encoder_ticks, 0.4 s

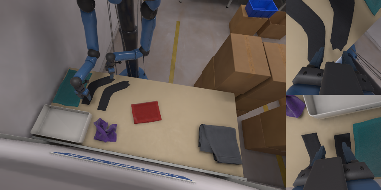R joints 2 20 87 1 -98 -2, 584 -235 114, 14 0 -99, 0 -100 0, 57. L joints -51 -1 113 1 -101 -8, 315 -90 114, 11 -17 -98, -87 -50 -1, 61. Torso joints 745. Base. Camera 956 319 1186, -41 -7 -91, -17 99 0
2073,2273,3035,2054,930,2024,57,1462,2037,3338,2063,904,1956,61,745,0,0,2048

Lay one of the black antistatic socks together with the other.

2070,2273,3036,2051,929,2027,57,1465,2033,3343,2065,905,1954,61,745,-5,-32,2037
